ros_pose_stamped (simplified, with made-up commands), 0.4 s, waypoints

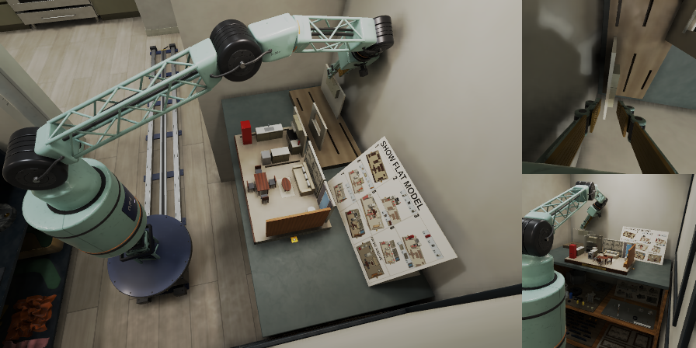R 1135 269 215, 5 58 -82, -100 6 -2, 40. Base. Camera 540 -605 949, 14 52 -84, 96 -28 -1
pose: {position: {x: 1.1352, y: 0.2686, z: 0.2152}, orientation: {x: -0.654, y: 0.693, z: 0.201, w: 0.227}}
gripper: {position: 0.0405}
base: {forward: 0.0000, left: 0.0000, turn_left: 0.000}

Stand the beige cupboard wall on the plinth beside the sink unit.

pose: {position: {x: 1.1357, y: 0.2723, z: 0.1680}, orientation: {x: -0.653, y: 0.691, z: 0.203, w: 0.232}}
base: {forward: 0.0000, left: 0.0002, turn_left: 0.000}
